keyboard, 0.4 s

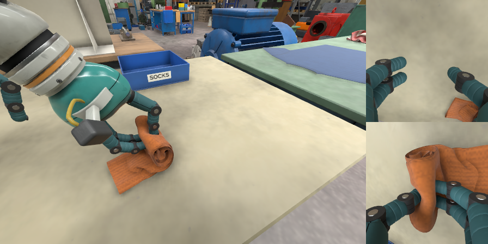R -69 189 172, 40 89 23, -77 46 -45, 9, tips 0 -13 144, 12 13 145, -12 14 145. L -310 142 148, 0 100 0, 59 0 81, 54, tips 0 36 145, 12 -35 147, -12 -35 147. Base. Head -28 42. Camera 242, 0 67 74, 100 0 0

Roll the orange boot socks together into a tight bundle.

R> a11 f3 s8 i6 q1 l9 x9
